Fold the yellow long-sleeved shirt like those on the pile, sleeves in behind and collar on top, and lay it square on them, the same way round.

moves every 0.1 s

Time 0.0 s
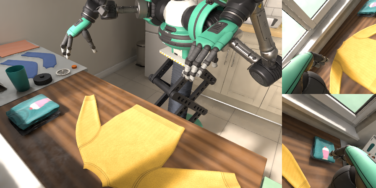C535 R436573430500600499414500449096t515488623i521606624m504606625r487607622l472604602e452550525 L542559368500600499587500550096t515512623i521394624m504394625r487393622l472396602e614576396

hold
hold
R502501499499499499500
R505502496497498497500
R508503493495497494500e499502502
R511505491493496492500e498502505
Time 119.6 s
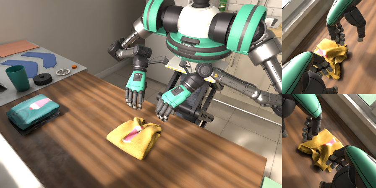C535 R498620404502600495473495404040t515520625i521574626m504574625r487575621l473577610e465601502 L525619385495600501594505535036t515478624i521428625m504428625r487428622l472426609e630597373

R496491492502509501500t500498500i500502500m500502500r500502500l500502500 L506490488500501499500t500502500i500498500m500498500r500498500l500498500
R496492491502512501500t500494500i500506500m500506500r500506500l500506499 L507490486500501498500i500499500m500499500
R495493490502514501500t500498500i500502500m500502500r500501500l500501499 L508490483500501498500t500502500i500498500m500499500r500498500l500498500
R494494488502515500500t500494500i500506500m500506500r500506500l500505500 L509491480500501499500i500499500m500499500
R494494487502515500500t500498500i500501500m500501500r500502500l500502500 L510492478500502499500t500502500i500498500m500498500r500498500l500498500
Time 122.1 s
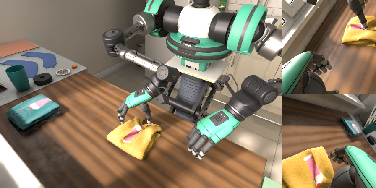C535 R494618374500600500400500508087t515496625i521598626m504598626r488598622l472598606e470567442 L545609338500600500596500528051t514486624i521420625m504419625r487419622l472417609e648572369

R503503494499508500500e509496491 L500499500
hold
hold
hold
R500505499500501500500t500502500i500498500m500498500r500498500
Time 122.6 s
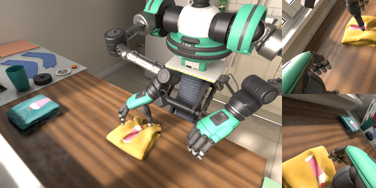C535 R494619373500600500401500513087t515496625i521598626m504598626r488598622l472598605e472566440 L545609338500600500596500528051t514486624i521420625m504419625r487419622l472417609e648572369

R501510498500503500500t500503501i500499500m501500500r500495500l500496502e504499496
R501511498500503500500t500513502i499494501m501497500r500495500e504497496
R500510499500503500500t500503500i500497500m500496500l500499500e503497496
R501509499t500499499m500496500r500497500l500497501e503498497
R501508499500502500500t500496498i500499499m500495500r500497500l500497501e503498497
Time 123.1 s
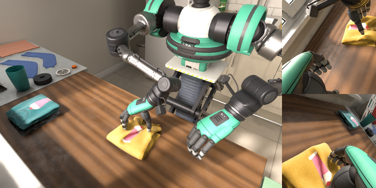C535 R495624372500600500402500517077t515501625i521593626m504593626r488592622l473591608e474565438 L545609338500600500596500528051t514486624i521420625m504419625r487419622l472417609e648572369

R501506499t500500499i500498499e503497497
R500505500500501500500t500501500i500501500m500499500e502497498
R499504500t500508501i500496501m500497500r500495500l499499500e501498499
R500503500t500510500i500494500r500495500l499500500
R500502501t500506500i500496500m500498500r500498500l499502499
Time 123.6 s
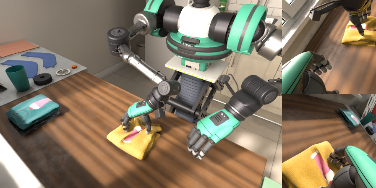C535 R495627372500600500402500519064t516509625i521587626m504588626r488586622l473586610e475564437 L545609338500600500596500528051t514486624i521420625m504419625r487419622l472417609e648572369

R500501501t500496500i500503500m500503500r500505500l499507498
R500501500t499488500i500509500m500507500r500510500l500509497
R500501500t500495500i500502500m500502500r500503500l500505498
R500502500t500494499i500505499m500505499r500505500l500506498
Rt500495500i500505500m500505500r500505500l499506498
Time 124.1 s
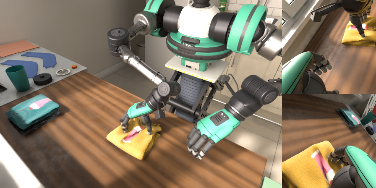C535 R495628372500600500402500519079t515500625i521594625m504594625r488595622l472595607e475565437 L545609338500600500596500528051t514486624i521420625m504419625r487419622l472417609e648572369

R500501500t500491500i500509500m500508500r500508500l499507497
R500501501t500497500i500502500m500502500r500502500l500501499
R500502501t500496500i500503500m500504500r500504500l500503498
R500502500
R500502500l501501500
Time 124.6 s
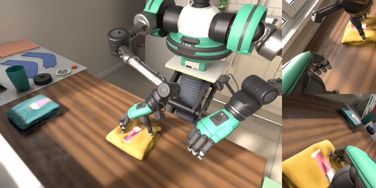C535 R495629372500600500402500519095t515492624i521602625m504601626r488602622l472601604e475565437 L545609338500600500596500528051t514486624i521420625m504419625r487419622l472417609e648572369

R500502500
R500503500l500500501
R500504500l500501499
R500504500
R500503500
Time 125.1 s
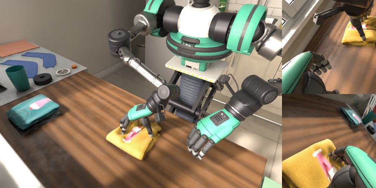C535 R495631372500600500402500519095t515492624i521602625m504602625r488603622l473599605e476566437 L545609338500600500596500528051t514486624i521420625m504419625r487419622l472417609e648572369

hold
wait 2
R500501500
R500502500500499500500
R500503500m500501499
R500502501500498499500
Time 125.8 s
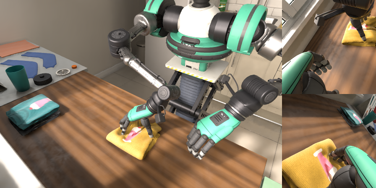C535 R495632372499600500402499518096t515492624i521602625m504602625r488603622l473598605e476567437 L545609338500600500596500528051t514486624i521420625m504419625r487419622l472417609e648572369

R500501501500494499500
R499501500500491500500i500499500m500501500
R499501500500489500500
R499500500500489500500
R500500500500489500500m500500501
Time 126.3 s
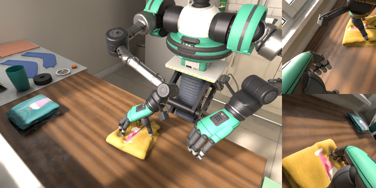C535 R494632372500600500400500502096t515492624i521602625m504603625r488603622l473598605e473566439 L545609338500600500596500528051t514486624i521420625m504419625r487419622l472417609e648572369

R500501500500489499500r500500499
R499501500500488499500
R499500500500488500500e492493505
R499500500500489500500i501499501
R500501500500489499500r500500501
